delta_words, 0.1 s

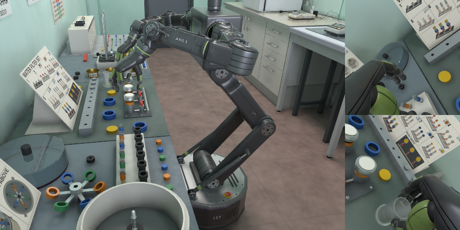R -256 503 1549, -1 100 1, -77 0 -64, 34, tips 15 21 124, 21 72 125, 4 69 125, -12 65 122, -28 67 110. L -160 395 956, 0 100 0, 99 0 17, 62, tips 15 -8 124, 24 -85 126, 6 -86 125, -10 -40 66, -22 -39 59. Base. Camera 1409, 0 47 88, 100 -1 0

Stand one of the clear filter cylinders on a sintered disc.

R right 5 up 36 near 27 ccw 3 close 15t500510498i500492498m500497499r500499500l500500500 L right 0 close 1t500500500i500500500m500500500r500500500l501500499 B500500500
